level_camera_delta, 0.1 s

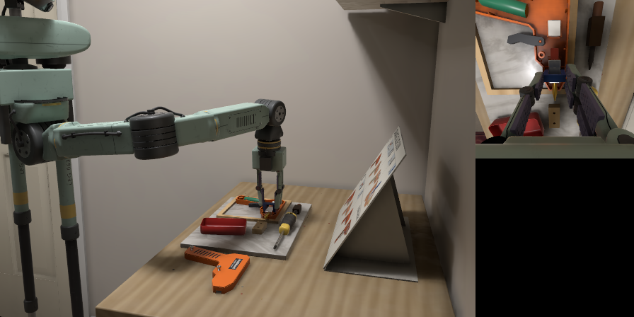R 89 383 1268, 3 100 9, 95 0 -30, 34. Camera 449, 0 21 98, 100 0 0

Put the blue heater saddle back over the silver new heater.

R500505499506500498467
